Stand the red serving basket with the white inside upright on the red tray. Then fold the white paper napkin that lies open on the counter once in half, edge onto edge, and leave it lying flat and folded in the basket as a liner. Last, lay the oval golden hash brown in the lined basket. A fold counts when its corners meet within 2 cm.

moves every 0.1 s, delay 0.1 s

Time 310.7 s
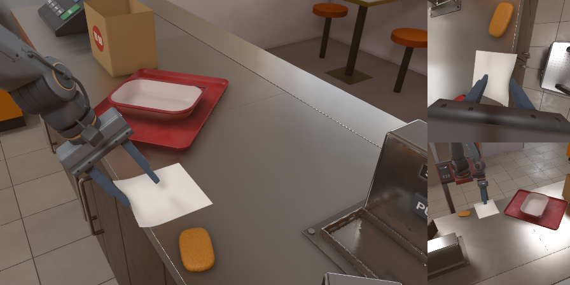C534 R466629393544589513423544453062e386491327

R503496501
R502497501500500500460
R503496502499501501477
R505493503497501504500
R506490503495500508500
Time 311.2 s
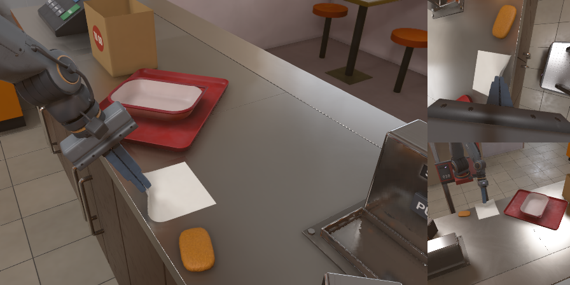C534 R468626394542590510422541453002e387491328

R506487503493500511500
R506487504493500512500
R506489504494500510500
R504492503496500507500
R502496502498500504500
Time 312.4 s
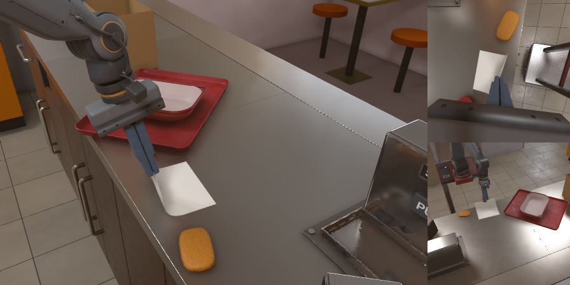C534 R471619396522598499415519450002e395493335

R513491506491505516500
R517494508491502516500
R519499510492500516500
R519503510492500516500
R519507509492500516500
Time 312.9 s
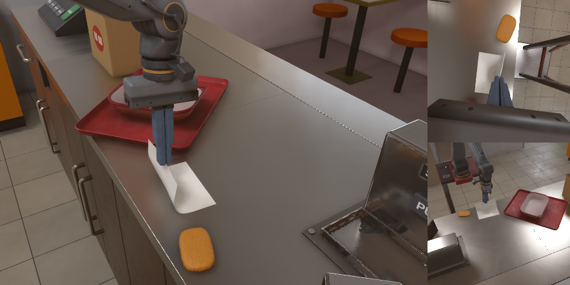C534 R479616401492598483412485455002e416502352

R516509508492500515500
R509506505495500509500
R503502502
hold
hold
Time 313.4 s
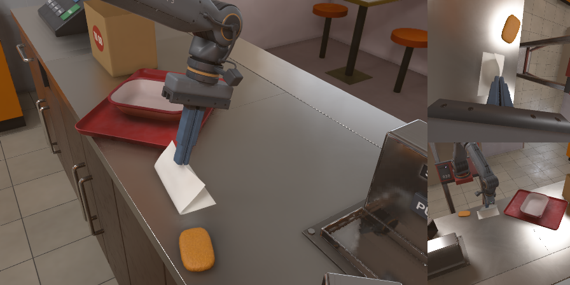C534 R485618404476593474416466457002e428510360

hold
hold
hold
hold
hold
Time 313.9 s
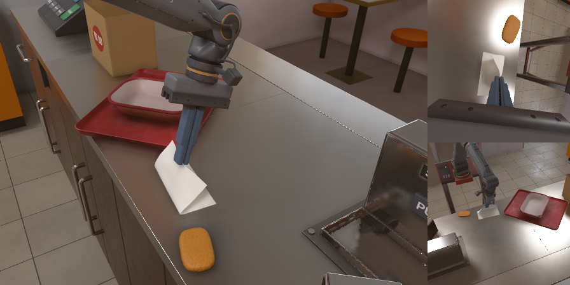C534 R485618404476593474416466457002e428510360

hold
R508507504496501507500
R515515508493502514500
R517520508493502516500
R513518506494501513500
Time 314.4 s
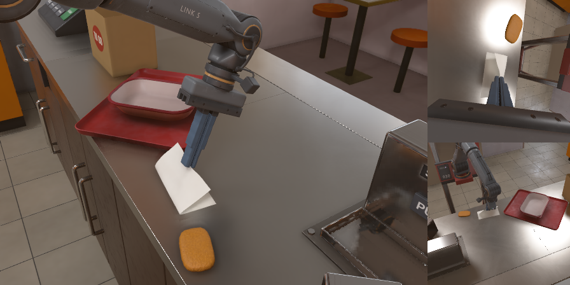C534 R490623406461586468422450462002e441524368

R510518504496500509500
R506515503497500505500
R503508501499500502500
R501503501
hold
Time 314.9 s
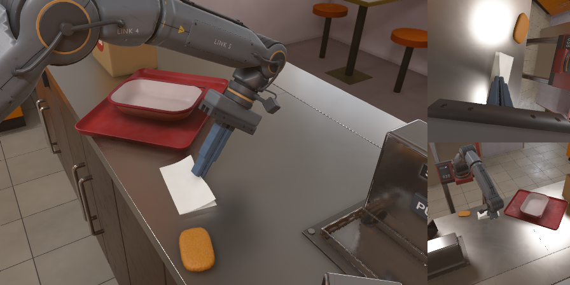C534 R493629408453581464427442465002e448535373

hold
hold
hold
R500500500500500500514
hold
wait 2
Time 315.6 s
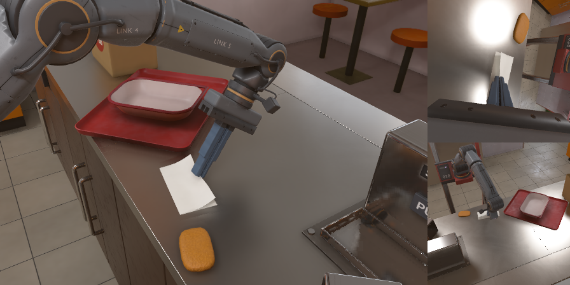C534 R493629408453581464427442465002e448535373

hold
hold
hold
hold
R501499501
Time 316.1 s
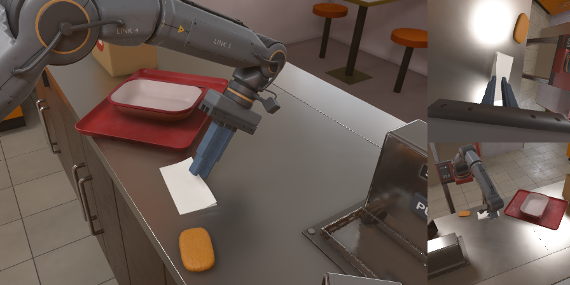C534 R493629408453581464427442465016e448535373

R504492503
R506486505500500500535
R502488503503501496500
R496495500506502491500
R490498496509503487500
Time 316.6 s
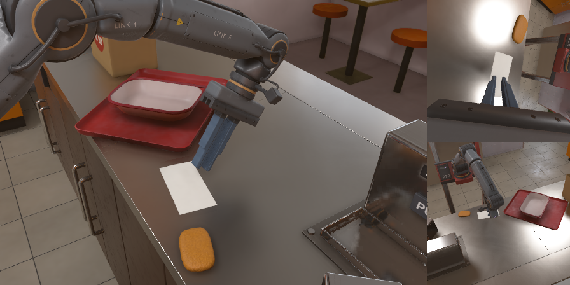C534 R494625409458585468423448463033e445529371

R487503494510503486500
R485503493510503486500
R486504493510503486500
R485502492510503486500
R486502493510503486500
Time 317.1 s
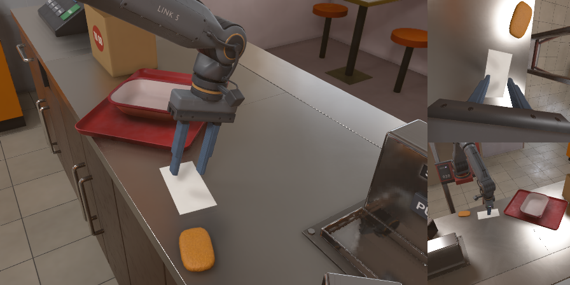C534 R486627405481597488411478461051e426508356

R488502494509503488500
R491501495506502491500
R495500498503501495500
hold
hold
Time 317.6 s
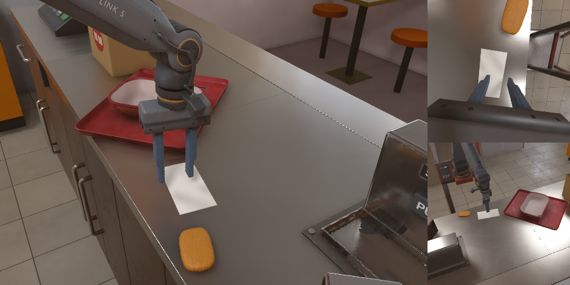C534 R482628403495600498407495463051e415500349

R501507499500500500500
R502513499
R502513499
R500511499
R500510500
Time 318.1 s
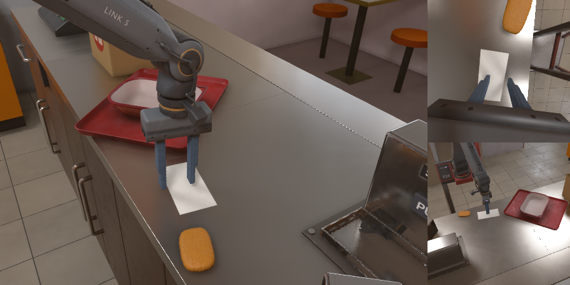C534 R482633403495600498407495463051e417502350

R499508500
R492504497500498500500
R484502494500497500500
R478502492500496500500
R475502490500495501500
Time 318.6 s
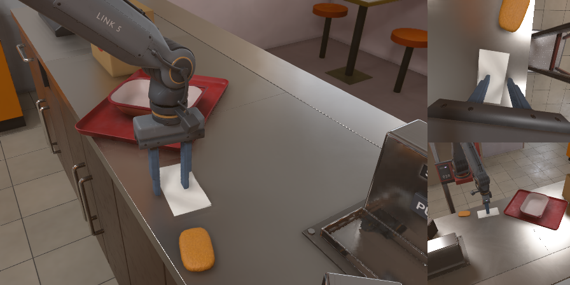C534 R477635401497600498409496459051e414500348

R473502490499494501500
R472502490499494501500
R472502490500494501500
R475502490500495501500
R480502493499496502500
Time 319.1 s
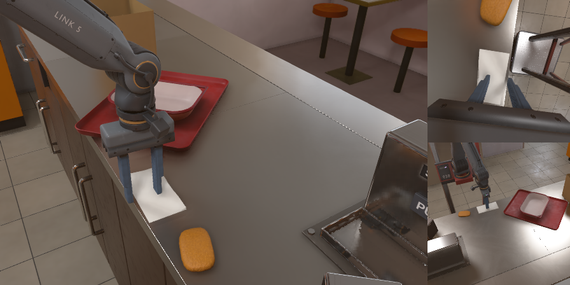C534 R463635396497600498414497450051e405496342

R486502495499497502500
R492502497
hold
hold
hold
hold
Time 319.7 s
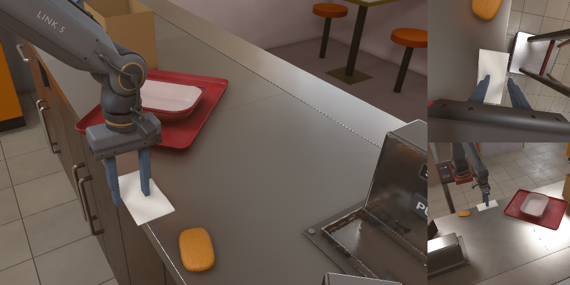C534 R459635394497600498415496447051e403495341

R498501500501500495500
R498501500503500488500
R499501499505501485500
R501502499506501484500
R501502500506501483500
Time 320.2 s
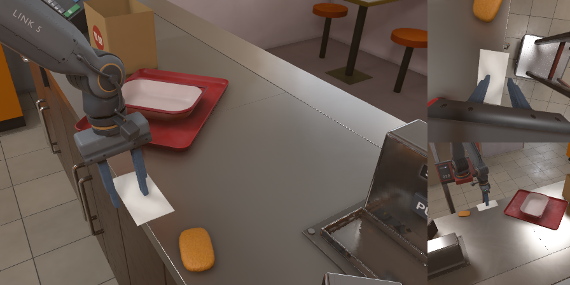C534 R459635394515599503415514448051e394493335

R501502501505501483500
R501502501505501485500
R502502502505501487500
R503501503504501490500
R504499504
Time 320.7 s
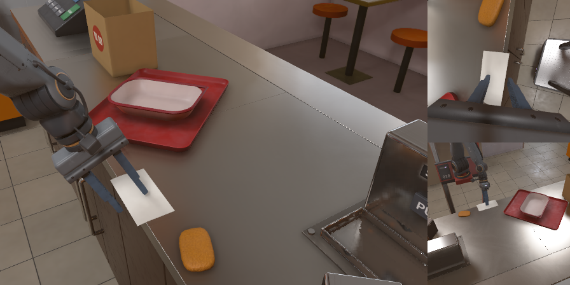C534 R460637395542590512423542452051e389492332

R505496503
R505492502
R504489501
R505486502
R505486503500500500460
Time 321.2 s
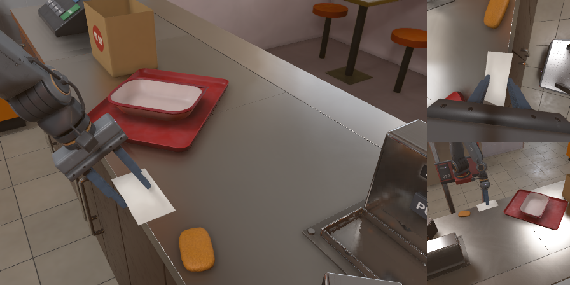C534 R462633396544589513424544453051e388491330

R504490503500500500460
R503494503500500500460
R503496502
R503496501
R503496501500500500464
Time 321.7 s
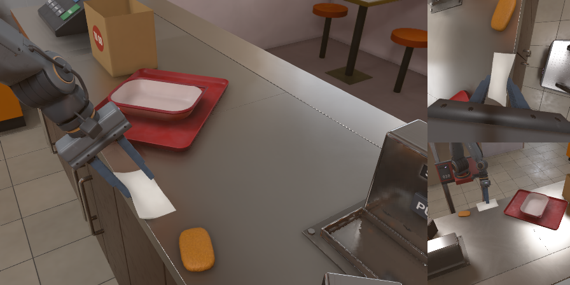C534 R464628398544589513424544453025e387491329

R503495501498500502500
R505494502494500508500
R506493503492500514500
R505493504491500516500
R504492504491500515500
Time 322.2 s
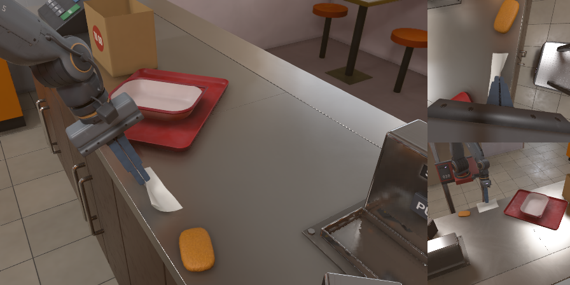C534 R467625399530595504418528450002e392492334

R504492503491500514500
R504493502493500511500
hold
hold
hold
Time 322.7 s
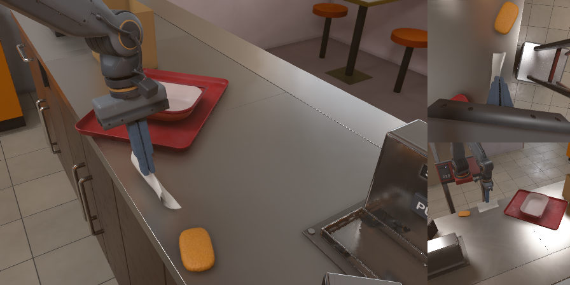C534 R468622400512599493415507448002e399494340

hold
hold
R499493505500498501500
R499485511500496501500
R500477517499495501500
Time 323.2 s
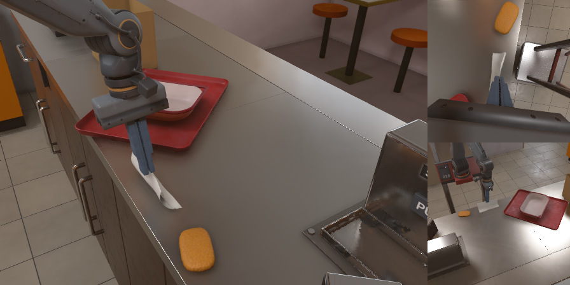C534 R468620402512599494416507446002e398494340

R499471522499494501500
R499467529499492501500
R499466535500490501500
R499473541500490501500
R498481545499490501500
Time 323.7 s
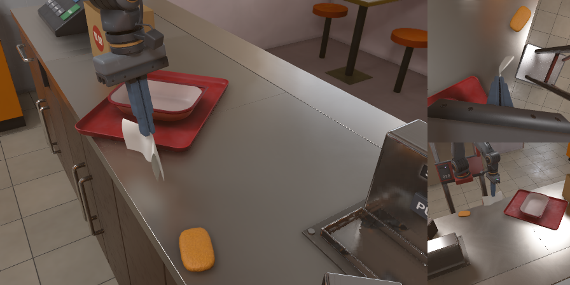C534 R468603417512599494425505434002e399495345

R498490550499489501500
R498497551500489501500
R498502551500490500500
R498503551500490500500
R498503551500490501500
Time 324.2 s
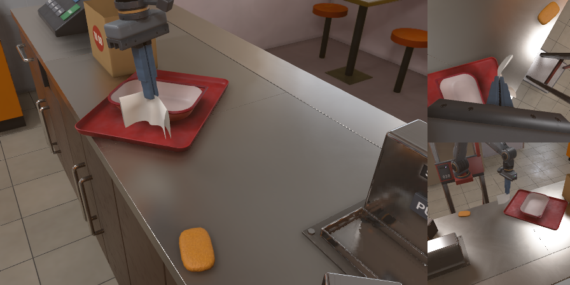C534 R467600445512599494439502421002e406503364

R498503551500490501500
R497504551500490501500
R497503551500490500500
R498503551500490500500
R498503551500490501500
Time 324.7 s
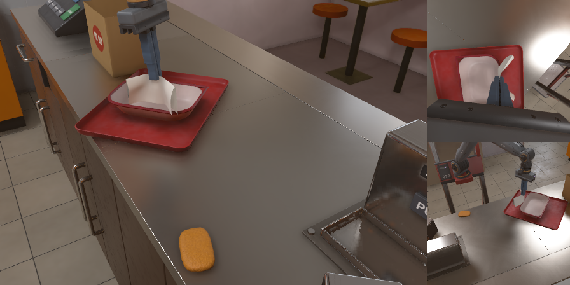C534 R465601473511599494455500411002e412519386

R499504548500491501500
R498503543500492500500
R499501534501493500500
R500501525501495500500
R500500515500497500500
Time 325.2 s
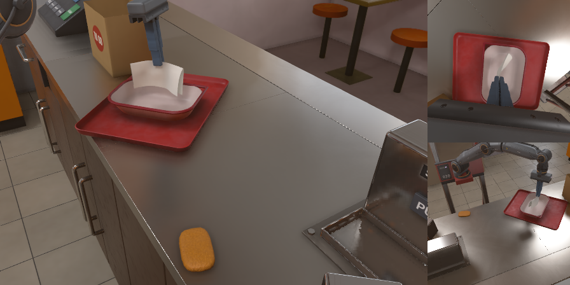C534 R465603496510599496469499405002e416542404

R499501508500498500500
hold
hold
hold
hold
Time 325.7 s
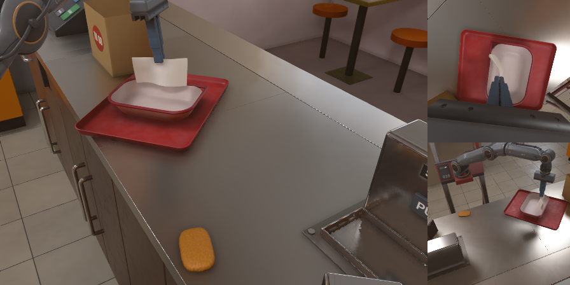C534 R464603499511599496471499404002e416545406

hold
R500500500
hold
hold
hold
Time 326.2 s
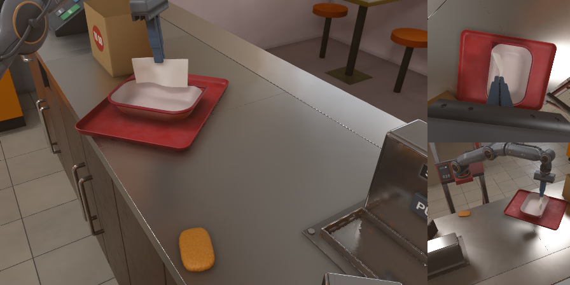C534 R464603499511599496471499404002e416545406

hold
hold
hold
hold
R501504497
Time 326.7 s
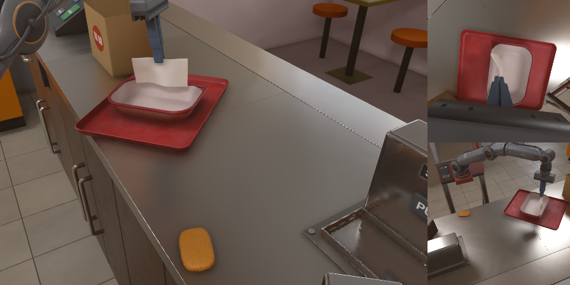C534 R464603499511599496471499404002e416545406

R502510493501499499500
R501515493
R499519495
R499521496502500499500
R499518495504500499500
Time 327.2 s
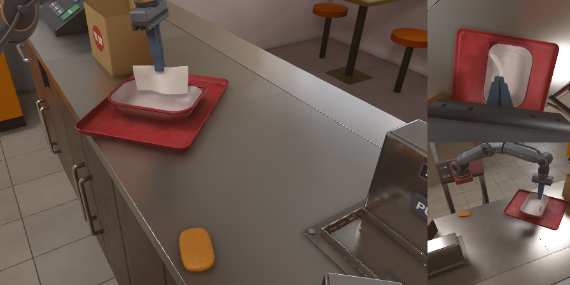C534 R465611497512599497472500404002e415537401

R498512493508500498500
R497508489512500497500
R495504484515500495500
R495506481517500495500
R494509480516500495500
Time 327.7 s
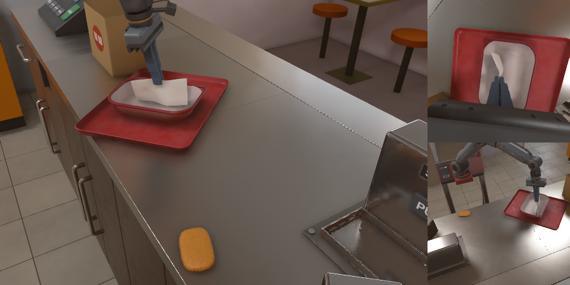C534 R463617491518597517473522406002e408516383

R495510482514500496500
R497508490509500498500
hold
hold
hold
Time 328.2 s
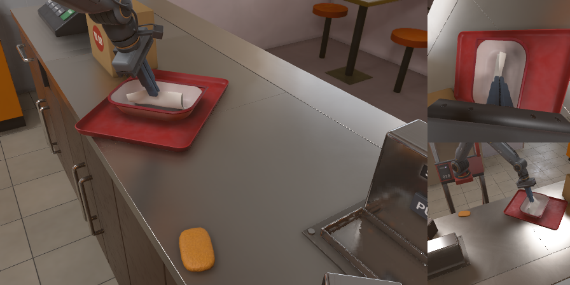C534 R461620484522591534474539412002e405509374

hold
hold
R498506495504500499500
R497512489507500498500
R497515488505500498500
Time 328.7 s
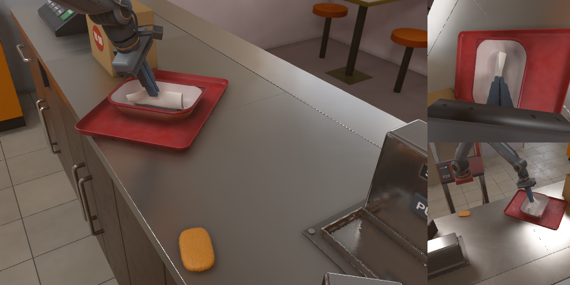C534 R461622483523590537474543413002e404507372

R498515491
R499510495
hold
hold
hold
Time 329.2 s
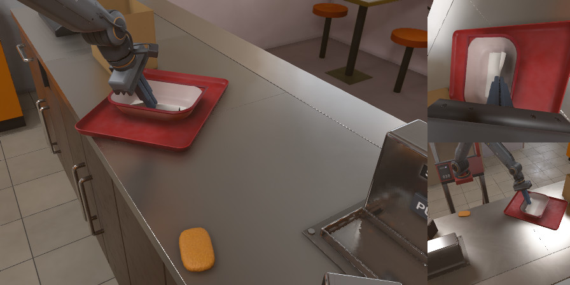C534 R460627480524589540475545414002e404507371

hold
R500500500500500500512
hold
hold
hold
hold
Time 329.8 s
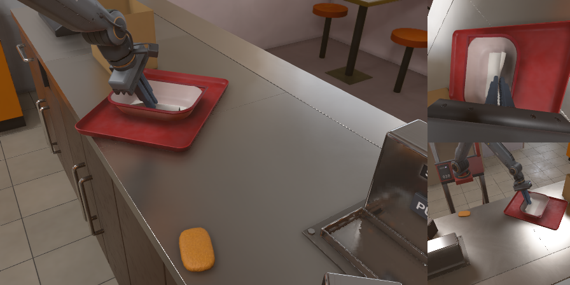C534 R460627480524589540475545414014e404507371

hold
hold
hold
R499495498
R496488495
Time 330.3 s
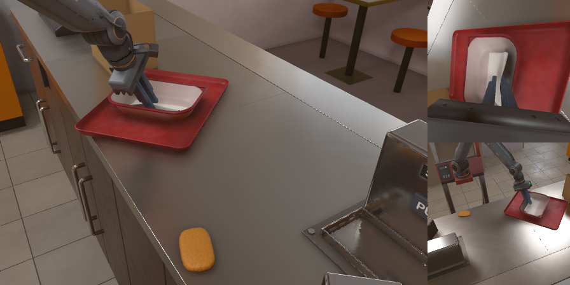C534 R460627480524589540475545414014e404506371

R494480491
R493474488
R493475489
R495482492
R498490495
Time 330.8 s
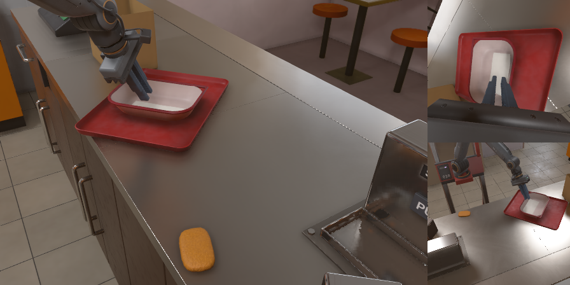C534 R456616475524588540475545414014e400501362

R499496498
hold
hold
hold
R502505506497499503500
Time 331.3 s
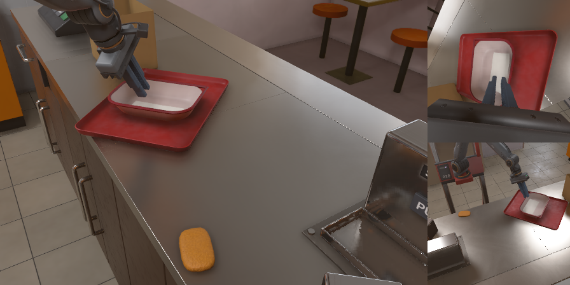C534 R456614474524589540475545414014e399501361

R505511514494498506500
R508518521491498509500
R509521523489498510500
R509525520487498509500
R506524515487499508500
